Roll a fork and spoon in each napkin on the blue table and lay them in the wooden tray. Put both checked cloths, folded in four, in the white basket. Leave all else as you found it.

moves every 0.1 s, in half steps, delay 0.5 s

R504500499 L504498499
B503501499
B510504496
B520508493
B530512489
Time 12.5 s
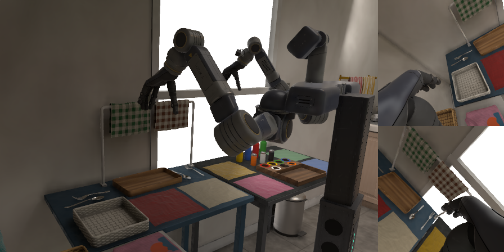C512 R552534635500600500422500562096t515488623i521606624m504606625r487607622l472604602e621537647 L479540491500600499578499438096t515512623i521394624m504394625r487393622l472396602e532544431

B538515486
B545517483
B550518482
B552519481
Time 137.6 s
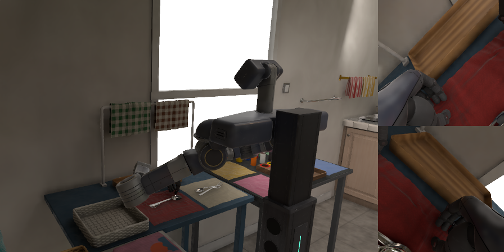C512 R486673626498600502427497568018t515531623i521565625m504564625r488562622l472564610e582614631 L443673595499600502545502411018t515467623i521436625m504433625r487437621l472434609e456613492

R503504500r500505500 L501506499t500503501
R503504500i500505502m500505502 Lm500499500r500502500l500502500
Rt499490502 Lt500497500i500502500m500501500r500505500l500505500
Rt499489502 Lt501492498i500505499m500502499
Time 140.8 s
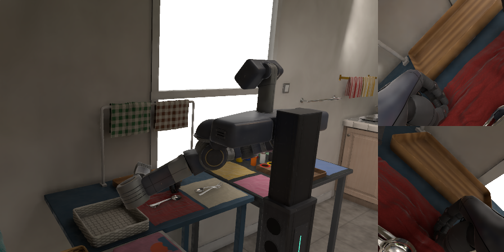C512 R487674625498600502427497568000t515544622i521554624m504555624r488551622l472553610e583614632 L443674594498600503545503411000t515457622i521446624m504445624r487449621l473446609e457614491

R504478496t501496503i500496500m500498502r500496500l500496500 L503476497
R504476496t501498502i500496500 L505476497
R504482498t501502501i500495500m500495500 L504482498t501505504i500503501m500502502r500504500l500505500
R504490498t501504500i500494499m500494500 L503490500
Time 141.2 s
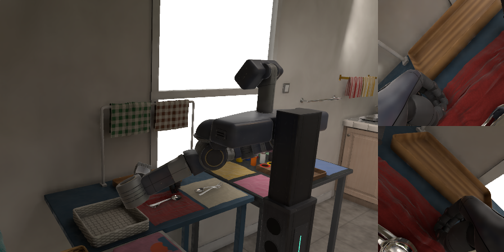C512 R487674625498600502427497568000t514547621i520554625m504553623r488551622l472553610e583614632 L444674593499600502545503411000t514453621i520446624m504446623r487449621l473446609e457613490

Rt501504499i500497499m501498499r500504500l500504500 Lt501503502m500503501r500499500l500500499
Rt501502499m501500499 Lt501496498i499505498m500501499r500498500
Rt501501499 Lt502486494i499509496m500503498l500497500
Rt501503499 Lt501493498i499506498m500501499
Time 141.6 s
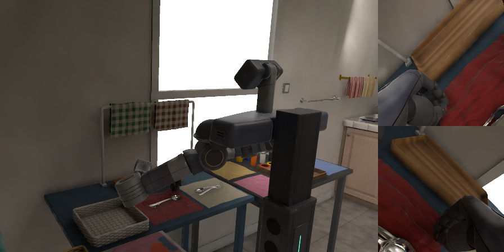C512 R488670625498600502427497568000t514542624i521553626m504552626r488547622l472549610e583613632 L444669593499600502545503411000t514453621i521446625m504446623r487449621l473446609e456611490

Rt501503499i500502501m500501500r500501500 Lt501495499i499504499r500499500l500499501
Rt501500499i500507501m500504500r500504500l500503500 Lt501501500i499500499m500498500r500496500l500496500
Rt501497499i500504499m500506500r500506500l500505500 Lt501506500i500494500m500495500r500494500l500494500
Rt501496500i500506500m500506500r500506500l500505500 Lt501507501i500493501m500495501r500494500
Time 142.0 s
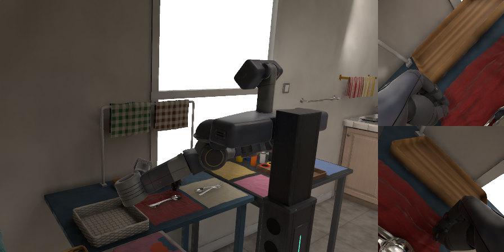C512 R488669625498600502427497568000t514540625i521549625m504550625r488551622l472553610e583613633 L444669593499600502545502411000t514456623i522449625m504448624r487450622l472447609e456611490

Ri500507500l501504500 Lt501506501i500496500l500496500
Ri500504500
Rt500499500
hold
Rt500496500i500503500m500503500r500503500l500504500 Lt500503500i500497500m500496500r500497500l500497500
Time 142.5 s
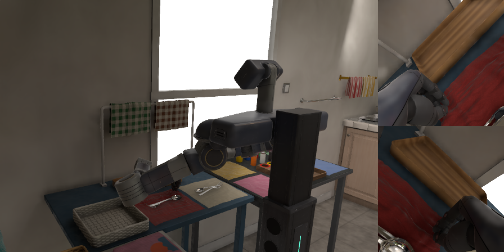C512 R488669625498600502427497568000t515539624i521552626m504555625r488555622l472556610e583613633 L444669593499600502545502411000t514459624i521445625m504445624r487445621l472443609e456611490

R500498500t500499500i500501500m500501500r500501500l500501500 L501498501t500501500i500499500m500499500r500499500l500499500
Rt500494500i500506500m500506500r500506500l500506500 Lt500506500i500494500m500494500r500494500l500495500
R499500501t500498500i500502500m500502500r500502500l500502500 L500498503t500502500i500498500m500498500r500498500l500498500
Rt500493500i500507500m500507500r500507500l500507500 L500500503t500507500i500493500m500493500r500493500l500493500
R499500501t500498500i500503500m500502500r500502500l500502500 Lt500502500i500498500m500498500r500498500l500498500
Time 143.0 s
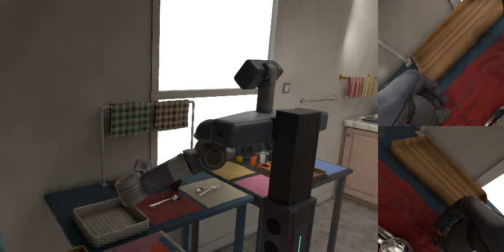C512 R488669625498600502427497568006t515537624i521557625m504557625r488558622l473559610e583613633 L444669593499600502545502411006t515464625i521443625m504443626r487442622l472440609e456611490

Rt500493500i500507500m500507500r500507500l500507500 L501500501t500507500i500493500m500493500r500493500l500493500
R499498501499500499500t500498500i500502500m500502500r500502500l500502500 L500500503t500502500i500498500m500498500r500498500l500498500
R499500501t500492500i500507500m500507500r500507500l500507499 L500500503t500508500i500493500m500493500r500492500l500492500
R499500501t500498500i500502500m500502500r500502500l500501500 L500500503t500502500i500498500m500498500r500498500l500498500
